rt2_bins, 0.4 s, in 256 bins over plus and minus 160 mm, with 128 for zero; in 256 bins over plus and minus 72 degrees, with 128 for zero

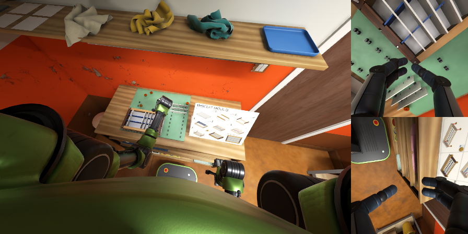R 186 -223 971, 38 0 -93, 93 -1 38, 45, tips 0 -32 130, 12 31 130, -12 30 130. L 545 195 908, -3 -2 -100, 74 67 -3, 7, tips 0 13 145, 12 -12 147, -12 -12 147. Base. Camera 94 11 1754, 45 8 -89, 18 -98 0

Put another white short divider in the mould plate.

0 128 128 128 128 128 128 164 128 128 128 128 128 128 128 128 128 163 63 123 129 126 76 240 128 128 128 128 128 128 128 128 128 128 128 128
